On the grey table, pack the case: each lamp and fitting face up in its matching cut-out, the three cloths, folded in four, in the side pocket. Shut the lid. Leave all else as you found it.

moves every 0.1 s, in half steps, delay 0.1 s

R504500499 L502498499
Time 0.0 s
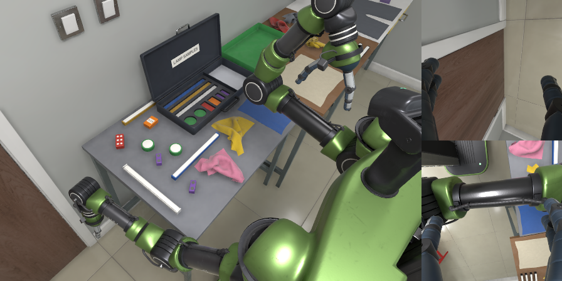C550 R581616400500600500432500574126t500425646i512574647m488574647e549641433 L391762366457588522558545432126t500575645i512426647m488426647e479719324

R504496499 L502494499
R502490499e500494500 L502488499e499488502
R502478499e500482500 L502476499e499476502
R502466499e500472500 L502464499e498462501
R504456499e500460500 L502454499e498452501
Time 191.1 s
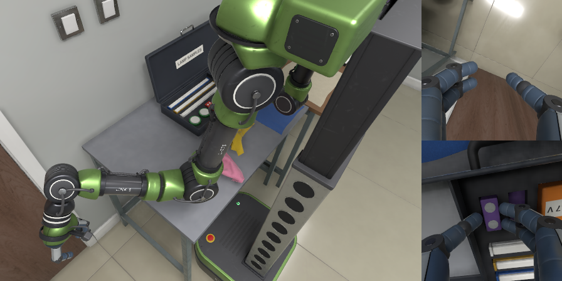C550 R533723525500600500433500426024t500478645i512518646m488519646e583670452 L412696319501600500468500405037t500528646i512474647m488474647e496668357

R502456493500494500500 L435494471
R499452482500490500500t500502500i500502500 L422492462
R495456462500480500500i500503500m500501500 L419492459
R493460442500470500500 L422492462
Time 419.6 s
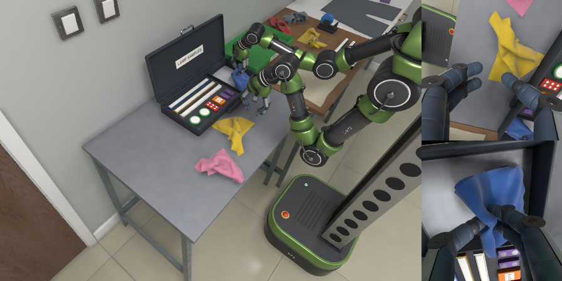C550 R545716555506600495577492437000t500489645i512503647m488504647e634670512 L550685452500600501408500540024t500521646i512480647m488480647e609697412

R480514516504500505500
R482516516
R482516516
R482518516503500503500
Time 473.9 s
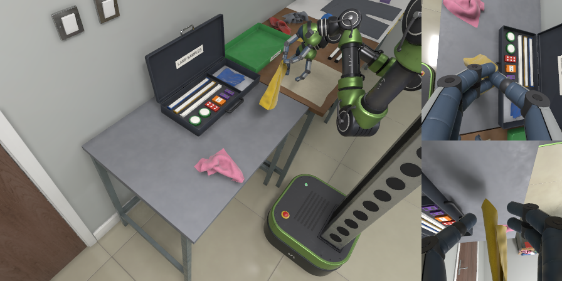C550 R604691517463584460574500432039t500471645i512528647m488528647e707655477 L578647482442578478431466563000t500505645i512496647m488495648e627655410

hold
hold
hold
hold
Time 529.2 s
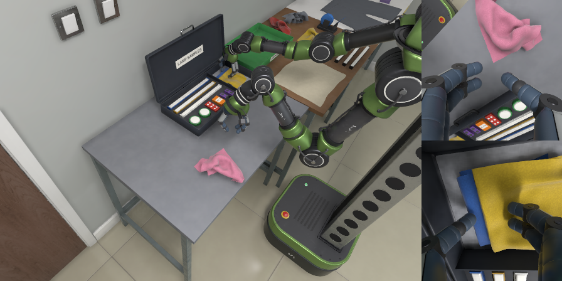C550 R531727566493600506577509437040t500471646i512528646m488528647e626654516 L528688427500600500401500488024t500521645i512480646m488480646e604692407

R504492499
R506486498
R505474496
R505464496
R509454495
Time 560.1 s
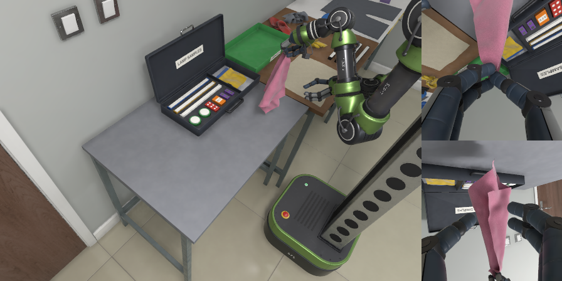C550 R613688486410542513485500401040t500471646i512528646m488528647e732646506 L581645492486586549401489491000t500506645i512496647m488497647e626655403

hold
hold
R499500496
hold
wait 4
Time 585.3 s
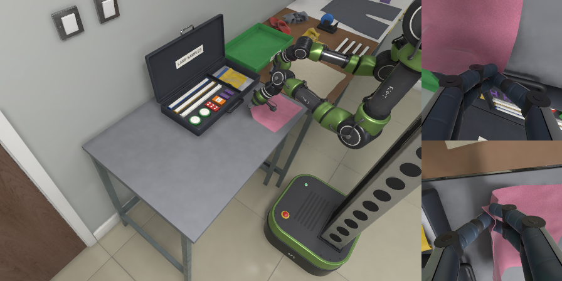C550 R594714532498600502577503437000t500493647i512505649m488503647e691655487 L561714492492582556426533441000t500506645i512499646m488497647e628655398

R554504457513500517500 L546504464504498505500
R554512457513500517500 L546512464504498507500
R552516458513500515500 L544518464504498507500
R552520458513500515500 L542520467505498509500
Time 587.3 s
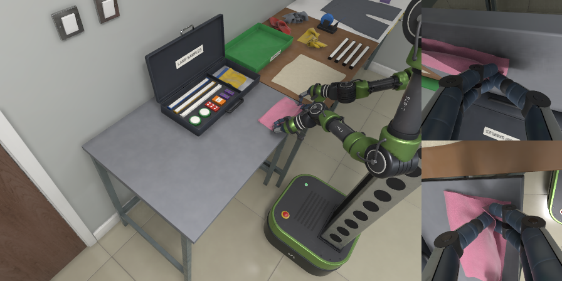C550 R624729508468591527570542442000t500493647i512505649m488503647e732649485 L587729470473573562424523439000t500506645i512499646m488497647e634650369

L502500499
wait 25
Rt500514494i500487494 Lt500490496i500506497m500509496
Rt500506496i500495496m500498498 Lt500497497i500500498m500502497
Rt500493498i500507498m500510499 Lt500508500i500488500m500491499
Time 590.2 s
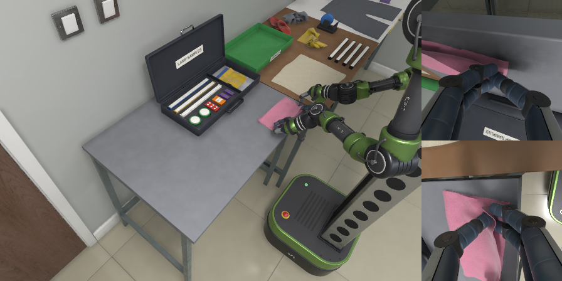C550 R624730508467591527570542443000t500493647i512505649m488503647e732648485 L587729470473573562424523439000t500506645i512499646m488497647e634650369

Rt500487499i500515498m500515500 Lt500515500i500485500m500489499
Rt500483500i500516499m500518500 Lt500516501i500484501m500484500
Rt500489500i500511500m500512500 Lt500510501m500488501
Rt500495500m500506500 Lm500493501
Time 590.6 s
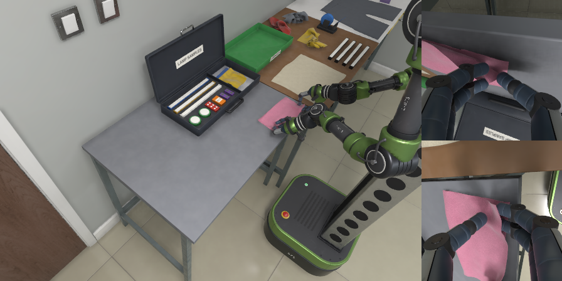C550 R624730508467591527570542443021t500480645i512518646m488518647e732648485 L587729470473573562424523439018t500520645i512484646m488484646e634650369

Lt500501500
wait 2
R502498499 L501498498
R503496497 L503494495
R508492493499500498500 L503490489
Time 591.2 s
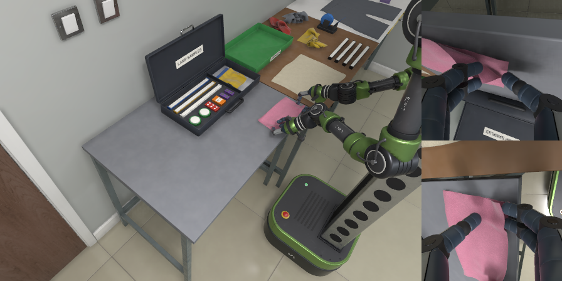C550 R624729508467591527570542443026t500478645i512521647m488521647e733648485 L587729470473573562424523439024t500522645i512480647m488480647e634650369

R512488490 L506486484
R514482490499500496500 L506482479498500501500
R512476490497500497500 L506478479494502502500
R510470493494500495500 L506470477485506500500
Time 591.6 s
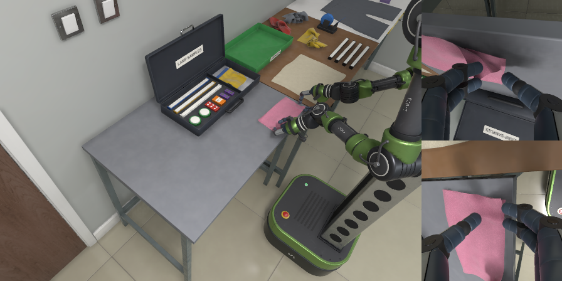C550 R626727506469591526571540442026t500478645i512521647m488521647e735647487 L588726467473574562424522439024t500522645i512480647m488480647e635649365

R509462495494500493500 L503464476477510500500
R504458499493502492500 L500460479473514502500
R500458500493502490500 L496460480471518502500
R495462504493504492500 L491460484471522502500
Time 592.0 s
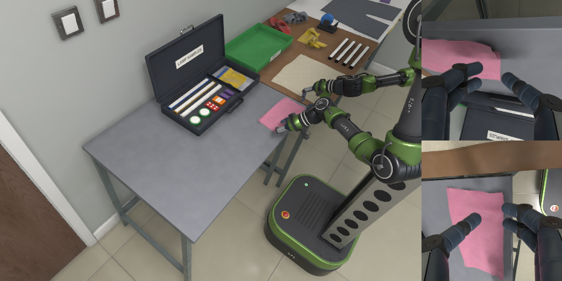C550 R627720506473594522572535440026t500478645i512521647m488521647e737647486 L589720463477582552419513443024t500522645i512480647m488480647e636648364

R492466507491506492500 L486462487474524503500
R488468510491508492500 L481464493474528503500
R486470510491508492500 L479466494476528505500
R484470511493508492500 L480466495476530505500
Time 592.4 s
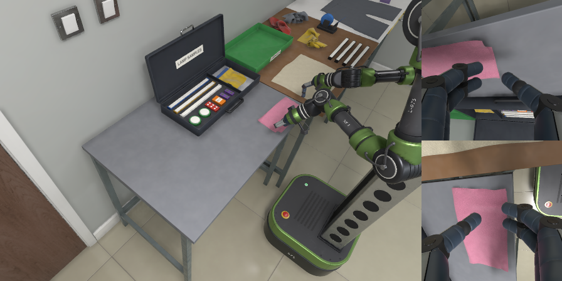C550 R626714507479596519571528436026t500478645i512521647m488521647e735648483 L586714461483589542411504455024t500522645i512480647m488480647e638648365

R486472510493508492500 L480466495476528505500
R486470510493508492500 L480466495476528503500
R486470510494508493500 L482466495476528503500
R486470510494508493500 L481466493476530503500
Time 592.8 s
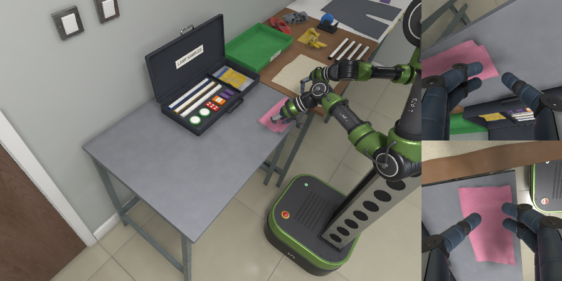C550 R624710509484598515569522431026t500478645i512521647m488521647e730649482 L583708460487594531404496471024t500522645i512480647m488480647e640649368

R486470510494508493500 L482466495476530505500
R486472510493506492500 L480466495476528505500
R488474508493506492500 L482470495478526504500
R490480507494506493500 L486476496482520503500
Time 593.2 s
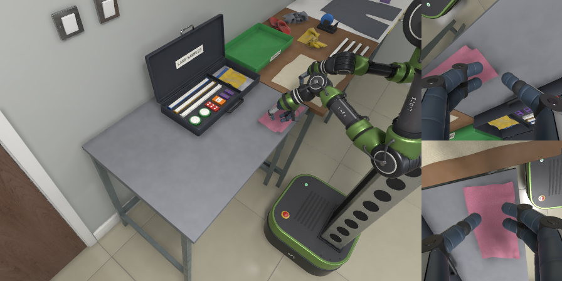C550 R621705511489599512567516428026t500478645i512521647m488521647e725651481 L579702459489597520401491489024t500522645i512480647m488480647e640651372

R495486504 L491482496488514501500
R496490501
hold
hold
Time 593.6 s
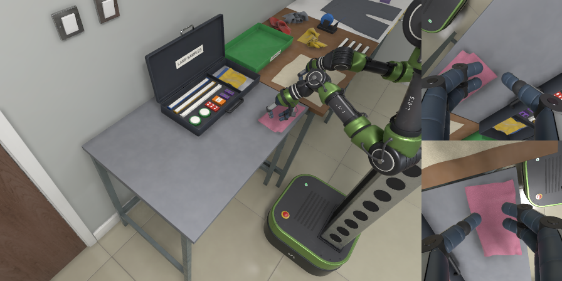C550 R620703511491599511566514426026t500478645i512521647m488521647e723652481 L578700458490598515401490496024t500522645i512480647m488480647e640651374

R502500499
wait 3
R498502499500504500500t500495500i500505500m500504500 L495496497499502502500
R494504495498510499500t500487500i500513500m500513500 L489490497497502505500
R487508491498520499500t500481500i500519500m500519500 L479482494496504509500
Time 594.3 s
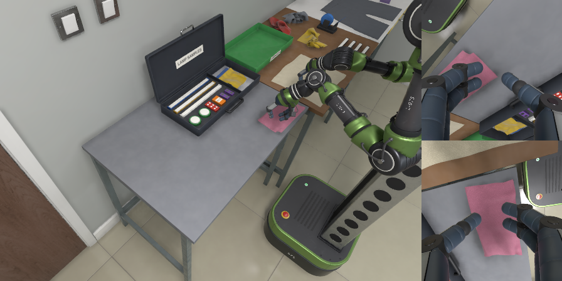C550 R620703511491599511565514425031t500475645i512523647m488523647e722652481 L577700458489598515401489496024t500522645i512480647m488480647e640651374

R482512487496528499500 L471476492495506512500
R477516484496534499500 L462470490496506514500
R476518482495536497500 L457466490494506516500
R474518483495538497500 L455466488495506518500
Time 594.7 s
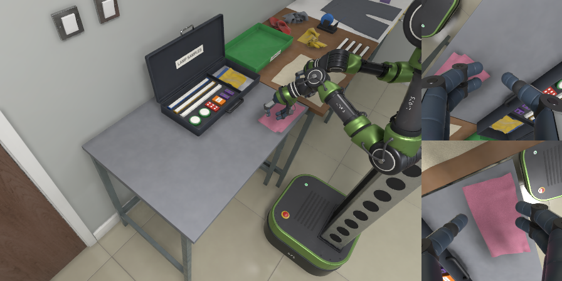C550 R617706509493599509552512415064t500459645i512540647m488540647e715654483 L572696457483598513402483500024t500522645i512480647m488480647e640651375

R474516483495538497500 L457466488493508519500
R474516483496538499500 L457466488493508519500
R476518482495538497500 L457466490492508517500
R476518482495538497500 L457466490494506516500
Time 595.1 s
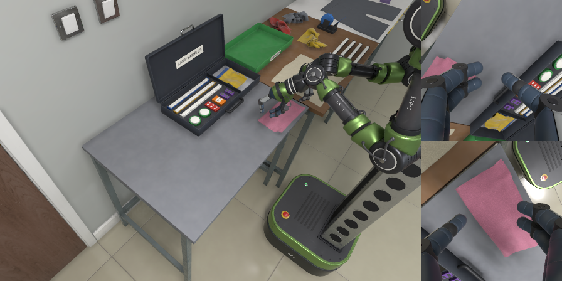C550 R612709506496600508531509405065t500458645i512540647m488541647e705655484 L564690455473596510404473505024t500522645i512480647m488480647e641651376

R476518482495538497500 L455466488495506518500
R476518482495538497500 L457466488495506518500
R476518482496538499500 L455466488493508519500
R477518484496538499500 L452464493495508520500
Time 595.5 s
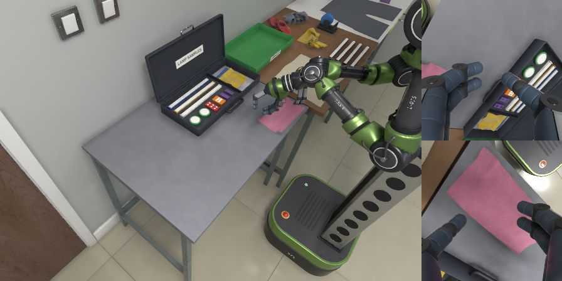C550 R608712503499600506512506401065t500458645i512540647m488541647e697655484 L557685453465593508407465509024t500522645i512480647m488480647e642652378

R479520485496538499500 L448464499498508521500
R482520487496540499500 L443462506501508525500
R483522486496540499500 L437462512504510528500
R486522487496538501500 L434460515507510529500
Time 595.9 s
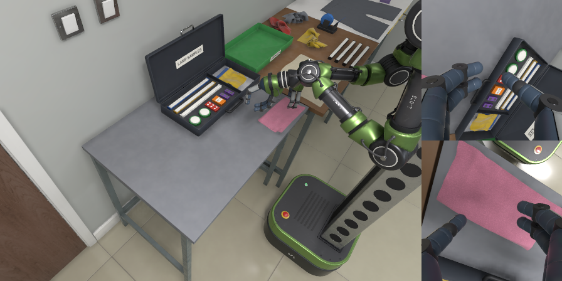C550 R604716501500600503485503401065t500458645i512540647m488541647e686655484 L546678453453588509414452515024t500522645i512480647m488480647e642652381

R488522487498538501500 L432460518507510531500
R488522489498538501500 L432460518507510531500
R488522487498538501500 L430460518507510531500
R488522489496538501500 L430460518509510531500
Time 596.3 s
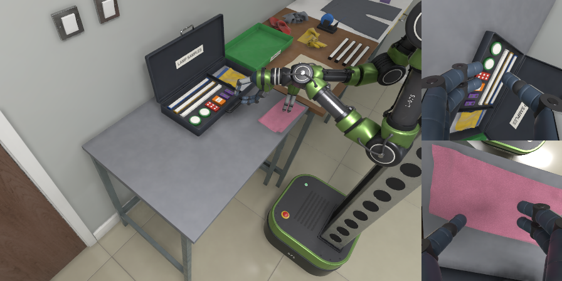C550 R601720498500600501463501407065t500458645i512540647m488541647e680654484 L533671457439577515425437518024t500522645i512480647m488480647e641653386

R486522489496538501500 L430460518509510531500
R486520489496538501500 L434460517508510529500
R489520491498534501500 L438464516506510527500
R491516492498528501500 L451470512504508522500
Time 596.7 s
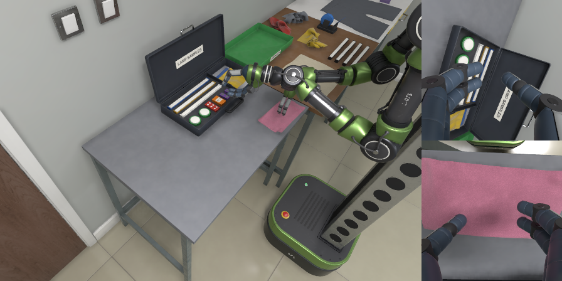C550 R599724496500600499443499418065t500458645i512540647m488541647e673652484 L520664460427565523438424518024t500522645i512480647m488480647e637654390

R496510493498520501500 L467478510503506516500
R499504496 L483486505503502510500
hold
hold
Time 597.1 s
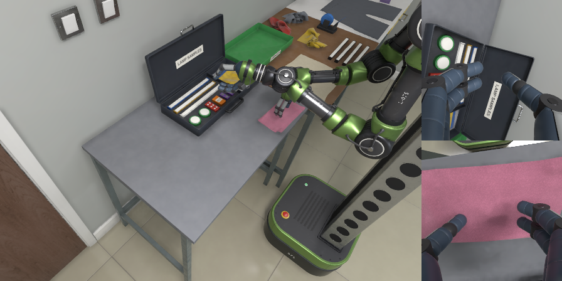C550 R598726495499600499434499425065t500458645i512540647m488541647e671652484 L514661462423558526445418519024t500522645i512480647m488480647e635655392

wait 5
R502500501
hold
hold
R502504499
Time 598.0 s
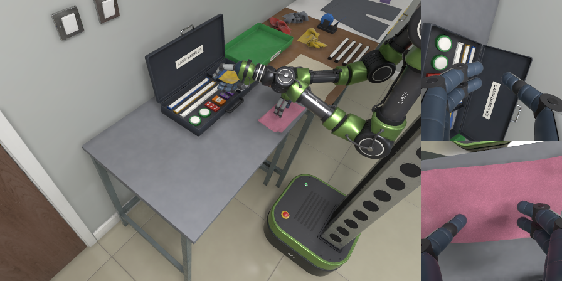C550 R598726496499600499434498425065t500458645i512540647m488541647e671652484 L514661462422558526445418518024t500522645i512480647m488480647e635655392

R502510499
R502516499
R502522499500502500500
R502522499
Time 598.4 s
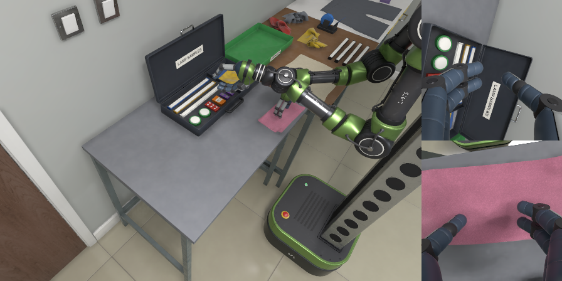C550 R598728496499600499434499425065t500458645i512540647m488541647e670651484 L514661462422558526445418518024t500522645i512480647m488480647e635655392

R502522499
R502516499
R502510499
hold
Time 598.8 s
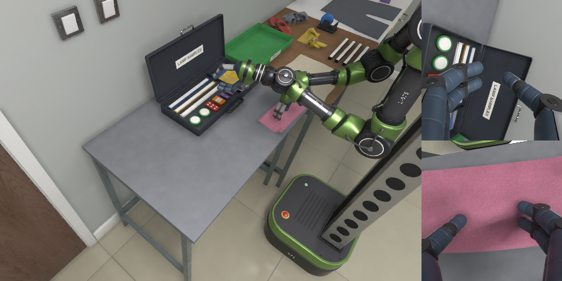C550 R598732496500600499433499426065t500458645i512540647m488541647e669651484 L514661462422558526445418518024t500522645i512480647m488480647e635655392

hold
hold
Rt500504500i500496500m500496500
Rt500505500i500495500m500495500
Ri500495500
